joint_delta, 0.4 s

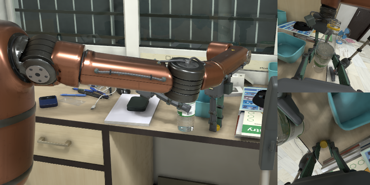R joints 36 76 -22 60 -102 87 -86, 570 -641 22, 0 0 -100, 95 -30 0, 31. L joints 77 -22 -50 47 72 -32 147, 545 -537 103, 2 -92 -39, -100 -3 0, 61. Torso joints 251. Camera -841 -819 713, 88 29 -37, 31 -95 -3

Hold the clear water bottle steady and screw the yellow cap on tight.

R500500500500500500500491 L503500499500496497505492
